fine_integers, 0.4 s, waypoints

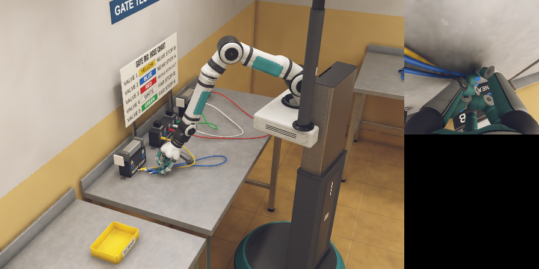R 513 458 866, 33 45 -83, 49 67 56, 24, tips 0 25 106, 13 -4 146, -16 -19 78, 5 -10 125, -12 -4 146. Base. Camera -714 1765 2131, 51 -69 -52, -80 -60 0
51342,45815,86640,8857,26976,8289,2422,0,2498,10635,1335,-374,14639,-1582,-1906,7838,453,-956,12511,-1216,-391,14570,0,0,0

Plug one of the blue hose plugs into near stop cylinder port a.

51451,45962,86465,8857,26983,8292,3137,0,2807,9994,1396,-630,14720,-1195,-1681,9287,1247,-1751,10994,-1326,-451,14633,12,1,0
